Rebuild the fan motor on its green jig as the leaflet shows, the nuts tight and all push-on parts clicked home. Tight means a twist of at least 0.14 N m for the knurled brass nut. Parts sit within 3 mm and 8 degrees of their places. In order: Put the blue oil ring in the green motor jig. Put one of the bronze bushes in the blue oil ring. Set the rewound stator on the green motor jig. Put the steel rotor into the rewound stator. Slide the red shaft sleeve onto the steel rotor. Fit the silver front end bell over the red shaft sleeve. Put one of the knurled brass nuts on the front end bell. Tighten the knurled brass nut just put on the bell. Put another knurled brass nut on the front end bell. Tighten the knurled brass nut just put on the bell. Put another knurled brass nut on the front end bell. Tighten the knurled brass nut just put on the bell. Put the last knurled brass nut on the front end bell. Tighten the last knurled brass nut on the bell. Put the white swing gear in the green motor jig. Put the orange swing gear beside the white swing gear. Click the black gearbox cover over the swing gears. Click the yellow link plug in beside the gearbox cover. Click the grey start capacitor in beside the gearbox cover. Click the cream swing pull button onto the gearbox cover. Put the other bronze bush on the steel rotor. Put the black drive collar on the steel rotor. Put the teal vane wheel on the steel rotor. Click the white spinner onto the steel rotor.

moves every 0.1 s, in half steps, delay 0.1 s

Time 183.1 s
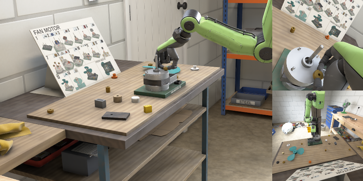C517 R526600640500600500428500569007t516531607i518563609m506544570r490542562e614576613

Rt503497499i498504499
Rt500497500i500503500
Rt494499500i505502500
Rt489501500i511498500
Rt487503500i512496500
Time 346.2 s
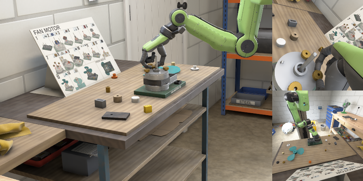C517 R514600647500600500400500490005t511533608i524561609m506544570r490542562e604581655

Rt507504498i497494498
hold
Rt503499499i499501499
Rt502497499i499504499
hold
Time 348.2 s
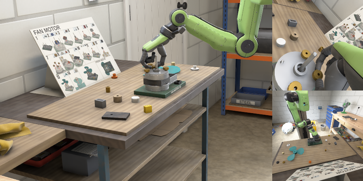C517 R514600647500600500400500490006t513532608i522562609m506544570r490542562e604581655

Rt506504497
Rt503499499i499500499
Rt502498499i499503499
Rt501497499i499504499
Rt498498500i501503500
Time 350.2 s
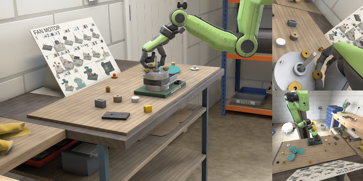C517 R514600647500600500400500490006t514532608i521562609m506544570r490542562e604581655

Ri499494498
Rt503498500i500501500
Rt502497500i499504500
Rt500497499i500504499
Rt496499499i505502499
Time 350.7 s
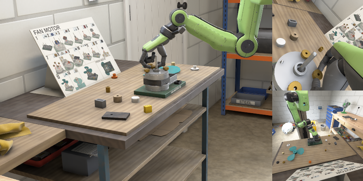C517 R514600647500600500400500490011t519528607i517565609m506544570r490542562e604581655

Rt490501500i510499500
Rt487502500i512496500
Rt490503500i507495500
Rt497505500i502494500
Rt502507500i497493499
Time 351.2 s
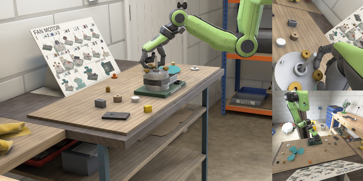C517 R514600647500600500400500490008t505530607i530562608m506544570r490542562e604581655

Rt505508499i496493498
Rt505505499
Rt505503499i496496498
Rt506502499
Rt506502498i495496497
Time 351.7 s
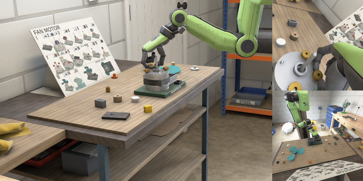C517 R514600647500600500400500490003t508534608i527559609m506544570r490542562e604581655

Rt507503498i495497497
Rt507503497i494497497
Rt508503497i495496497
Rt507503498
Ri499494498
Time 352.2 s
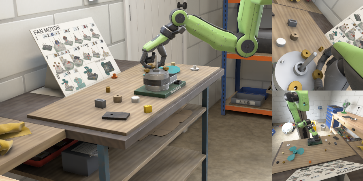C517 R514600647500600500400500490007t516532608i519563609m506544570r490542562e604581655

Rt503498500i499500500
Rt502497499i498503499
Ri499504499
Rt497499499i502503499
Rt492500500i508500500
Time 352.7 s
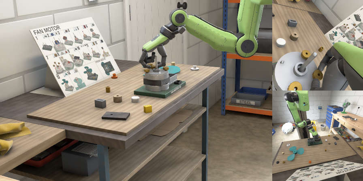C517 R514600646500600500400500490012t519528607i517565608m506544570r490542562e604581655

Rt487502500i511497500
Rt488503500i510495500
Rt494504500i504495500
Rt501506499i499494499
Rt505507499i496493498
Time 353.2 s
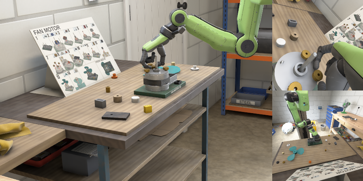C517 R514600647500600500400500490006t505531607i530561608m506544570r490542562e604581655

Rt505505499
Rt505504500i497495499
Rt505503499i496496498
Rt506503499i495496498
Rt507503498i495497498
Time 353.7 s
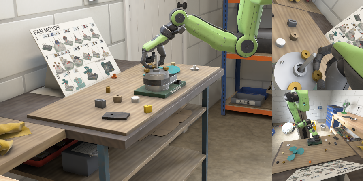C517 R514600647500600500400500490004t509533607i526560609m506544570r490542562e604581655

Rt508503498i495496497
Rt508503497i495496497
Rt508503497i495495497
Rt507504498
Rt504498500i498499500
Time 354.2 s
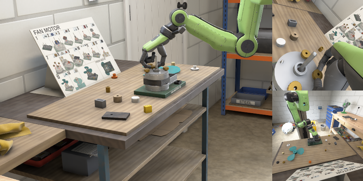C517 R514600647500600500400500490007t516531608i518562608m506544570r490542562e604581655

Rt503498499i500502500
Rt503497499i500504500
Rt500498499i501503499
Rt494499500i506501500
Rt488501500i510498500
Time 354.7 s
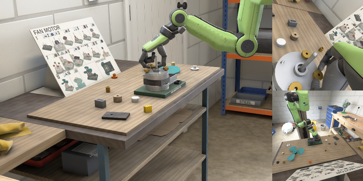C517 R514600646500600500400500490012t519528607i518566608m506544570r490542562e604581655

Rt487503500i511496500
Rt492504500i506495500
Rt498505500i501494499
Rt504507499i497493498
Rt505507499i496493498
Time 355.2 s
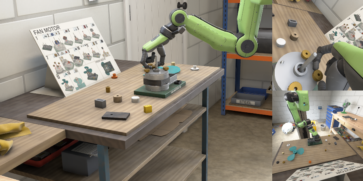C517 R514600647500600500400500490003t506533607i529559608m506544570r490542562e604581655

Rt505504499
Ri496496498
R500502500t505503499i495496498
Rt506503498i494497497
Rt508503498
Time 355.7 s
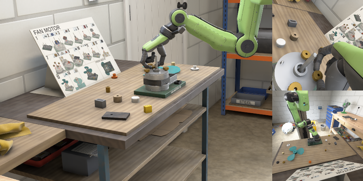C517 R514600646500600500400500490004t509533608i526560609m506544570r490542562e604581655

Rt508503497i495496497
Rt507503497i495495497
Rt506504497
Rt505504498
Rt502499500i499500500
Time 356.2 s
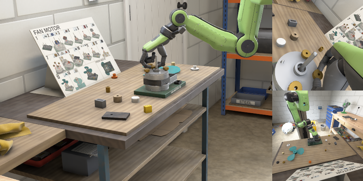C517 R514600647500600500400500490008t518531607i518562608m507544570r490542562e604581655

Rt502497500i500504500
Rt501497499
Rt497498499i504502499
Rt490500500i508499500
Rt487502500i511496500
